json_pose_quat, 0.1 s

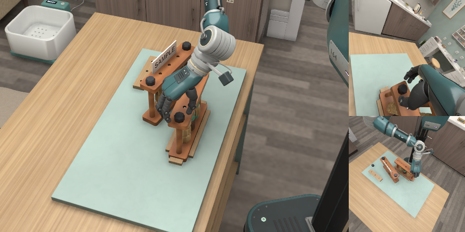R 496 -55 197, 0 0 -100, 99 16 0, 44, tips 15 18 124, 24 78 126, 6 76 125, -10 40 66, -21 39 59. Base. Camera 671 771 1064, -13 -68 -72, -98 20 0
{"arm": {"position": [0.496, -0.055, 0.197], "rotation": [0.001, 0.649, 0.761, -0.002], "gripper": 0.044, "thumb": [0.015, 0.018, 0.124], "index": [0.024, 0.078, 0.126], "middle": [0.006, 0.076, 0.125], "ring": [-0.010, 0.040, 0.066], "little": [-0.021, 0.039, 0.059]}, "base": [0.000, 0.000, 0.000]}

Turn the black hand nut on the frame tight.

{"arm": {"position": [0.496, -0.055, 0.193], "rotation": [0.001, 0.642, 0.767, -0.002], "gripper": 0.040, "thumb": [0.015, 0.019, 0.124], "index": [0.024, 0.075, 0.126], "middle": [0.006, 0.073, 0.125], "ring": [-0.010, 0.041, 0.065]}}
